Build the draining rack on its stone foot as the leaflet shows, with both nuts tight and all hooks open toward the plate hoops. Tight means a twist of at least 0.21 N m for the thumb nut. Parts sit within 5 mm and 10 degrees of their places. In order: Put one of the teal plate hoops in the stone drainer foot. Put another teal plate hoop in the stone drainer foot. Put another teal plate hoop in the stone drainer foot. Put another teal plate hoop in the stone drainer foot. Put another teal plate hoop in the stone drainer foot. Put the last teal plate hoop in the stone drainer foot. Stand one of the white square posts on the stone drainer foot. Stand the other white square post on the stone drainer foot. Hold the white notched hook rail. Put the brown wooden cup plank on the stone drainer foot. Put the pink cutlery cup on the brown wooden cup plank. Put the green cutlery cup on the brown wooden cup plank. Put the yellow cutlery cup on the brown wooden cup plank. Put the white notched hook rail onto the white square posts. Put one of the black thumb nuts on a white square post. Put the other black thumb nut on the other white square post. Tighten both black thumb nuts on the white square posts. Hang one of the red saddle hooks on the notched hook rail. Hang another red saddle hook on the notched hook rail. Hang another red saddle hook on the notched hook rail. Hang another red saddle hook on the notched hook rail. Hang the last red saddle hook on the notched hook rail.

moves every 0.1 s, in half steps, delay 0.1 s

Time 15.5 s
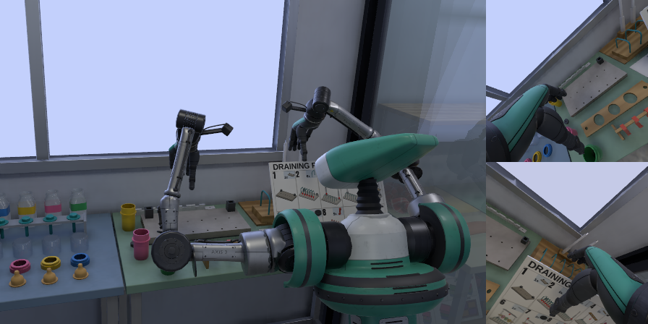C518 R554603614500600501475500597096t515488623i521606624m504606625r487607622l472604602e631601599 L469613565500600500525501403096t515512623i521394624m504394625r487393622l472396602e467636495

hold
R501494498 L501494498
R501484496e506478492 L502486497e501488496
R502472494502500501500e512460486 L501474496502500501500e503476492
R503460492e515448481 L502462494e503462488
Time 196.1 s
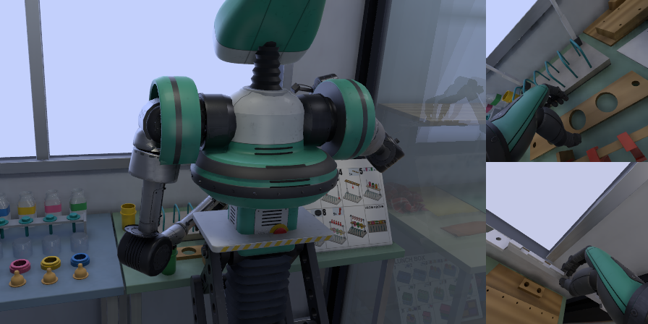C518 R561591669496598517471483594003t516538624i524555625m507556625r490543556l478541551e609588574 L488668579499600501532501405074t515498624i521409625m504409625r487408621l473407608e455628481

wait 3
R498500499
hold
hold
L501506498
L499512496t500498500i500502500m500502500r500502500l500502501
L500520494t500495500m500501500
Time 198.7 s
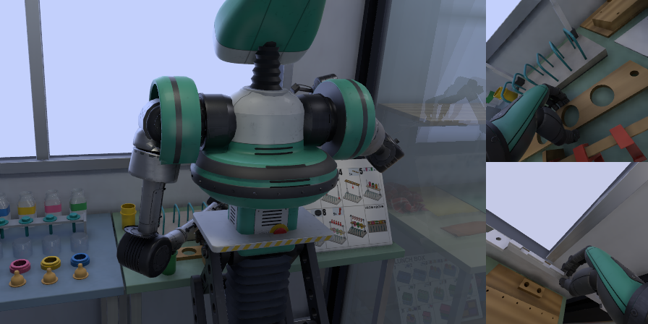C518 R561591669496598517471483594003t516538624i524555625m507556625r490543556l478541551e609588574 L488676578499600501532501405056t515490624i521419625m504419625r488420622l473413610e455628479

Li500505500m500499500
Lt500491500i500503500m500501500r500501500
Lt501475497i500509499m500504499r500503500l501501500
Lt503463492i500517497m500509498r500504500
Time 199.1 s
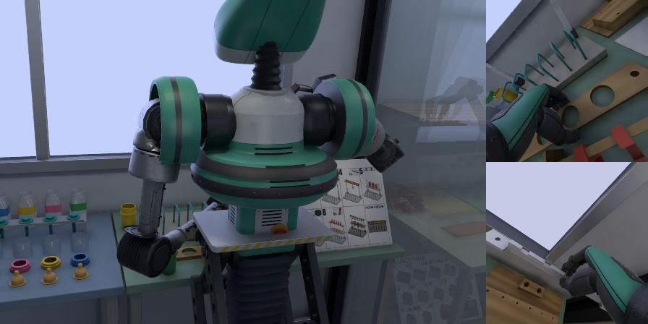C518 R561591669496598517471483594003t515538624i524555625m506556625r490543556l478541551e609588574 L488676578499600501532501405055t515490625i521420626m504420625r488420622l472410609e455628479

Lt503462490i500520496m500511497r500505499l500502501
Lt503462490i500522495m501513497r500506499l500503501
Lt502463490l500502501
hold
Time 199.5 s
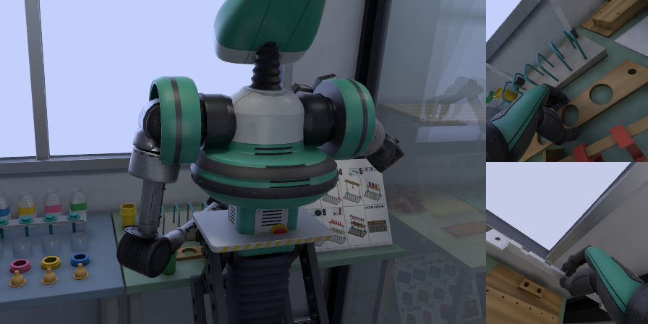C518 R561591669496598517471483594003t515538624i524555625m506556625r490543556l478541551e609588574 L488676578499600501532501405052t516487625i521420625m504420625r487420621l473413610e455628479

Lt501463490l500499500
hold
L500500500500502500500
L500498500
L500492500
L500480500
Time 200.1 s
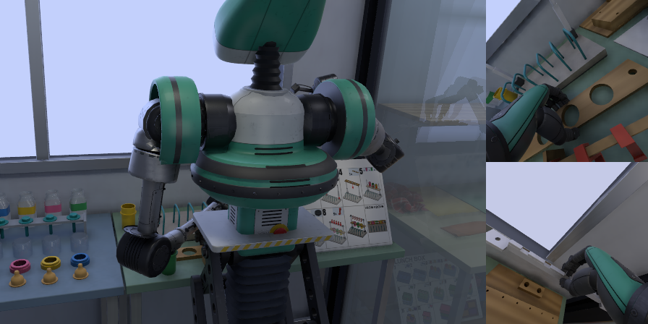C518 R561591669496598517471483594003t515538624i524555625m506556625r490543556l478541551e609588574 L488676578499600501531501405052t516487625i521420625m504420625r487421621l472412610e455628479

L500468500
L500460500
L500458500
L498466499
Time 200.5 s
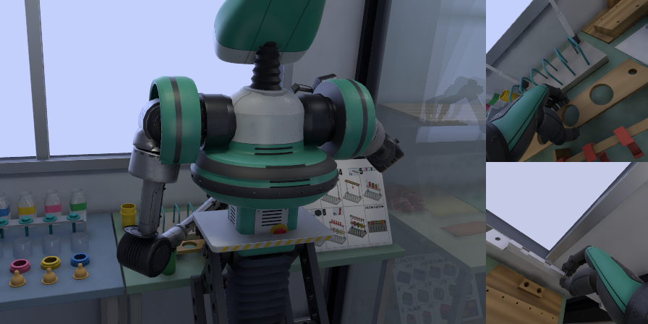C518 R561591669496598517471483594003t515538624i524555625m506556625r490543556l478541551e609588574 L489668578499600501531501405052t516487625i521420625m504420625r487421621l472412610e455628479

L498476499
L500486500
hold
hold
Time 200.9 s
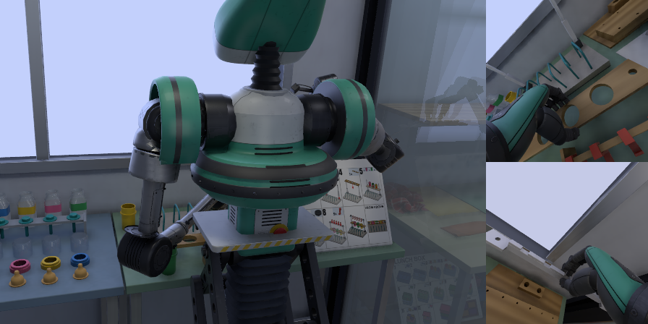C518 R561591669496598517471483594003t515538624i524555625m506556625r490543556l478541551e609588574 L488665578499600501531501405052t516487625i521420625m504420625r487421621l472412610e455628479

Lt500463490i499522496r501506499l500499500
L500498500
L498488506
L494470515e492500523
L488444530e474498551
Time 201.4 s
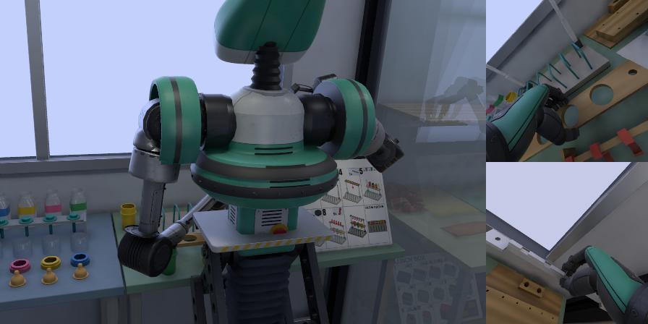C518 R561591669496598517471483594003t515538624i524555625m506556625r490543556l478541551e609588574 L488664579499600501531501405052t516487625i521420625m504420625r488421621l472411609e455628480

L483424541e476498566
L478408552499500498500e474492582
L477398556499502498500e473486594
L476392558e469474601
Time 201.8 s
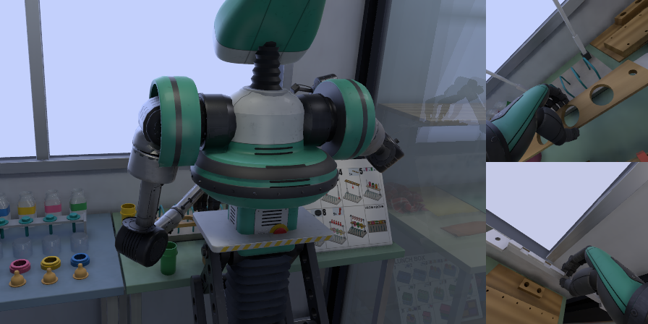C518 R561591669496598517471483594003t515538624i524555625m506556625r490543556l478541551e609588574 L484647588500600501531501405052t516487625i521421625m504420625r488421621l472411609e448626498

L479394556e468464605
L479394556501502498500e463452606
L477394556499502498500e467444601
L476394558e468434597
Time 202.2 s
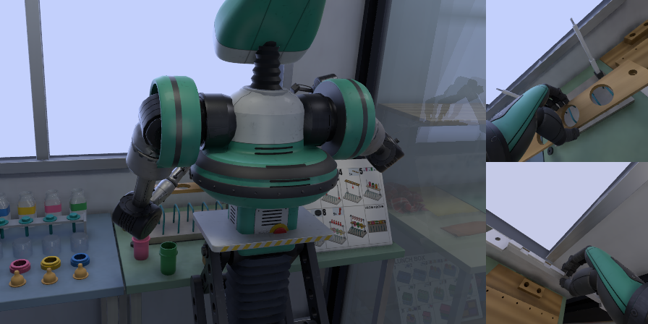C518 R561591669496598517471483594003t515538624i524555625m506556625r490543556l478541551e609588574 L479624600500600500530500405052t516487625i521421625m504420625r488421621l472411609e440617520

L478394558500502500500e465422590
R501498498 L476396558e472420581
L476400560e474414572
L474420567501502498500e482420559
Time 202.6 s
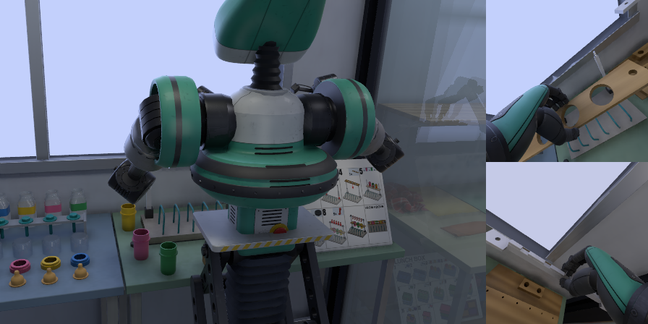C518 R561591669496598517471483594003t515538624i524555625m506556625r490543556l478541551e609588574 L474605611500600499530499405052t516487625i521421625m504420625r488421621l472411609e435604534

L469444577e482426545
L469478579t499462490e490446530
L470506575500500500500e492460521
L479524554e492476508
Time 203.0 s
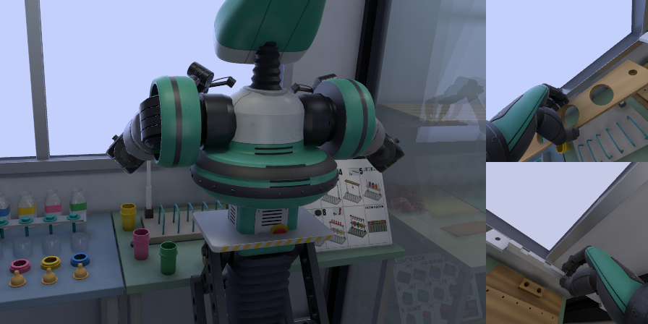C518 R561591669496598517471483594003t515538624i524555625m506556625r490543556l478541551e609588574 L466593629501600499529498404052t515487625i521421625m504420625r488421621l472411609e432586545

L485530531e492492500
L494526513
L499520502
hold
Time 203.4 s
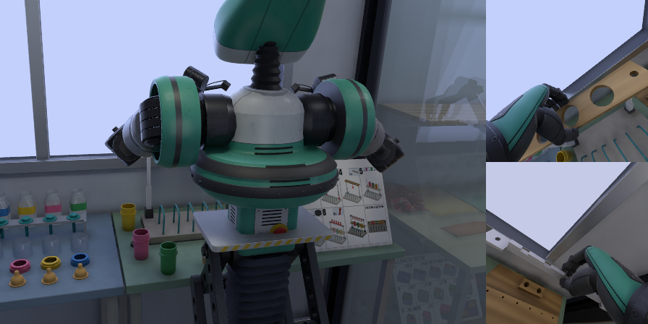C518 R561591669496598517471483594003t515538624i524555625m506556625r490543556l478541551e609588574 L464598635501600498529498404052t514487625i521421625m504420625r488420621l472411609e431586545

hold
L498500499
Lt502462490i500521496r500505500
hold
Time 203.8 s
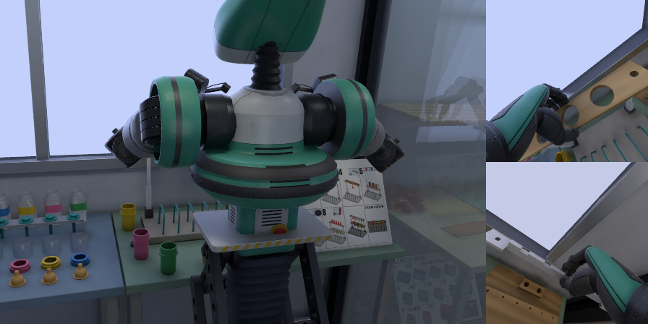C518 R561591669496598517471483594003t515538624i524555625m506556625r490543556l478541551e609588574 L464599635501600499530499404052t514487625i521421625m504420625r488420621l472411609e431586545

hold
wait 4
Ri498490496m500492496
L501500498
L499502496501496502500
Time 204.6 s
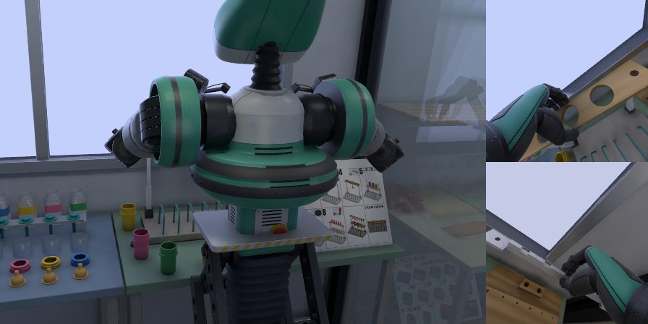C518 R561591669496598517471483594003t515538624i524555625m507556625r490543556l478541551e609588574 L463599635501600499530499404052t514487625i521421625m504420625r488420622l472411609e431586545

L497504495501494502500
L497504495501496502500
L499504496501498502500
L499502498499498502500
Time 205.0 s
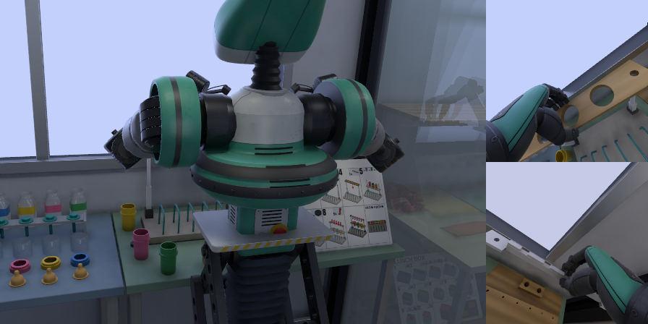C518 R561591669496598517471483594003t515538624i524555625m507556625r490543556l478541551e609588574 L463600634499600500532500405052t514487625i521421625m504420625r488420622l472411609e430587544

hold
Lt503462490m500513498r501506499
hold
hold
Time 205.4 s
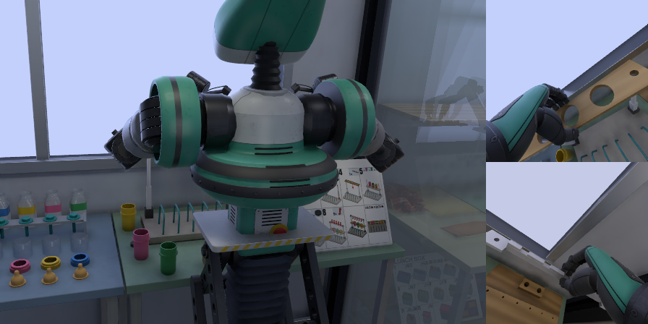C518 R561591669496598517471483594003t515538624i524555625m507556625r490543556l478541551e609588574 L463600634499600499533500406052t515487625i521421625m504420625r488420622l472411609e430587544

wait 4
Rt504521491
hold
L499502498
L499506498502502499500
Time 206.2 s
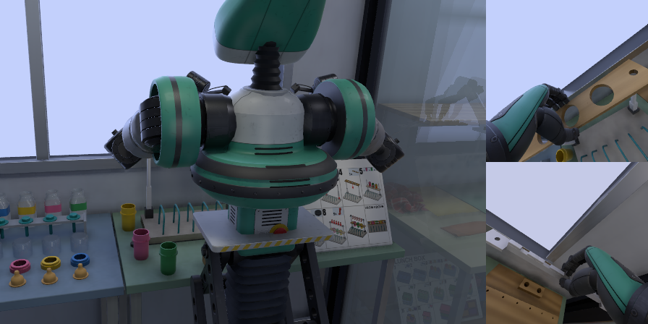C518 R561591669496598517471483594003t516538624i524555625m507556625r490543556l478541551e609588574 L463600634499600499533500406052t515487625i521421625m504420626r488420622l472411609e431587544

L499508498
L499510498
L500510500
L500512500
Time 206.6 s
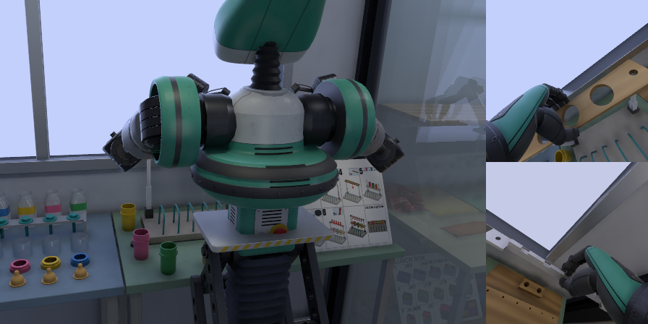C518 R561591669496598517471483594003t516538624i524555625m507556625r490543556l478541551e609588574 L463603634499600500532501405052t515487625i521421625m504420626r488420622l472411609e430589543

L501512498
L501510498
hold
L500500500
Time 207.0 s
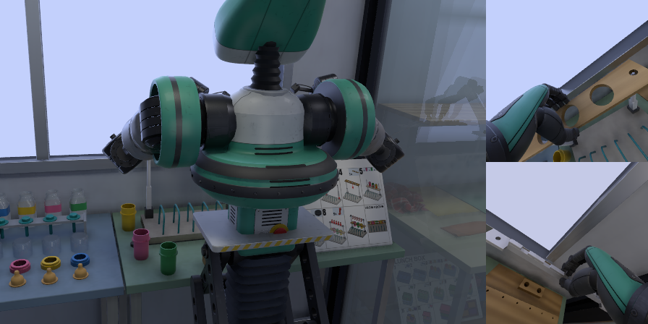C518 R561591669496598517471483594003t516538624i524555625m507556625r490543556l478541551e609588574 L463605634499600500532501405052t515487625i521421625m504420626r488420622l472411609e430590542

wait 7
L500500500
hold
L500502500
L500504500
